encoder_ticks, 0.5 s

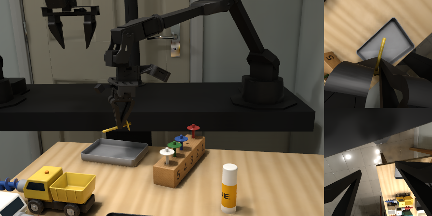R joints 64 11 76 1 93 66, 239 -96 253, -2 0 -100, 4 100 0, 66. L joints 49 40 62 -2 72 159, 428 59 86, 9 -5 -99, -94 -34 -6, 5. Camera 1174 210 349, -96 -7 -29, -6 100 -2
2775,2174,2916,2061,3107,2802,66,2603,2503,2754,2028,2871,3855,5

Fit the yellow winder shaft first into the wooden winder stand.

2775,2174,2916,2061,3107,2802,66,2642,2549,2598,1867,3098,3758,0
